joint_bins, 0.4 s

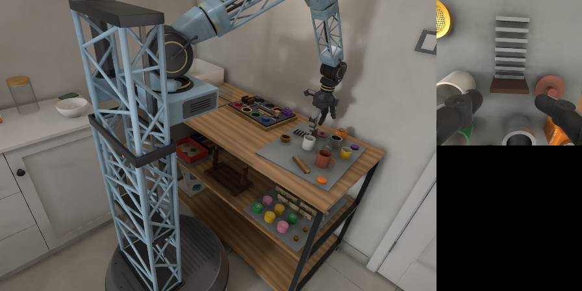R joints 24 57 8 90 -12 34 -13, 756 -224 880, 1 1 -100, 100 7 1, 63, tips 0 -44 176, 30 125 157, 0 42 178, -30 123 158. Torso joints 635. Base. Camera -413 -721 1499, 59 59 -55, 73 -68 5

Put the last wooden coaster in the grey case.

127 134 127 126 127 123 128 106 128 128 128 128 128 128 128 128 128 128 128 128 128 128 128 128
